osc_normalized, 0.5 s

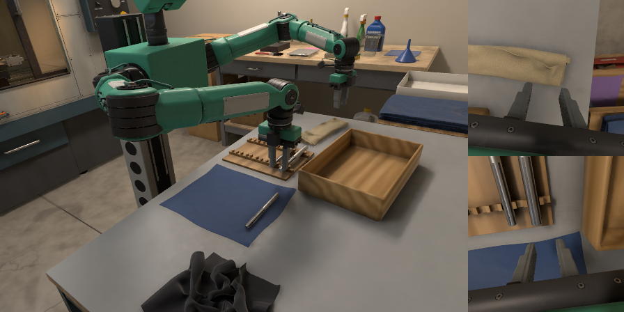R 581 -157 65, 0 -1 -100, 99 -12 0, 29. L 650 324 99, 0 -1 -100, 35 94 0, 40. Base. Camera 858 -877 514, -45 76 -48, 87 48 -6

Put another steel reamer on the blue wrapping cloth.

[0.042, 0.543, -0.019, 0.001, -0.005, -0.029, 0.36, 0.000, 0.002, -0.001, 0.000, 0.000, 0.000, 0.27, 0.000, 0.000, 0.000]
